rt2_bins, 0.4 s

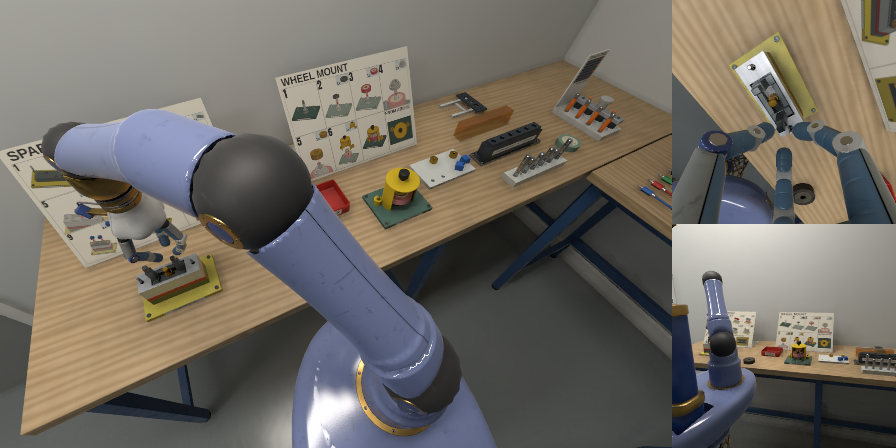R 396 395 152, -1 1 -100, 68 -74 -1, 24, tips 0 -20 147, 17 10 147, -17 10 147. Base. Head -14 54. Camera 11 133 666, 57 -14 -81, -24 -97 0

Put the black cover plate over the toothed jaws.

0 128 128 138 128 126 128 212 128 128 128 128 128 128 128 128 128 128 128 128 128 128
